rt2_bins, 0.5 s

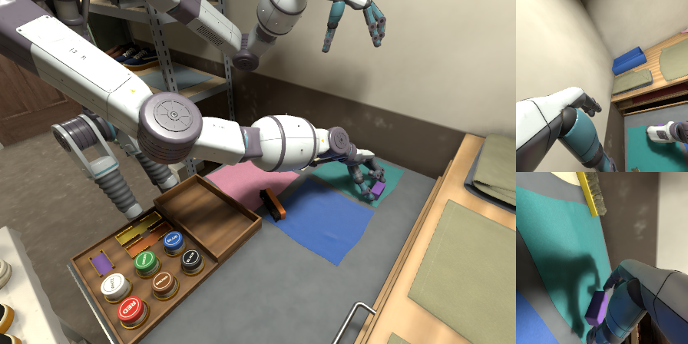R 832 303 31, 70 -12 -71, 17 99 -1, 58, tips 22 5 153, 22 111 155, 8 54 93. L 633 427 420, 17 4 -98, -96 -22 -18, 119, tips 21 14 152, 30 -130 154, 6 -130 154. Base. Camera 804 -412 606, -39 66 -64, 87 50 -2

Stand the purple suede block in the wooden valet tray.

0 128 128 124 128 128 128 140 127 131 128 128 126 128 128 128 128 128 128 128 128 128 128 0 128 128 128 128 128 128 128 128 128 128 128 128
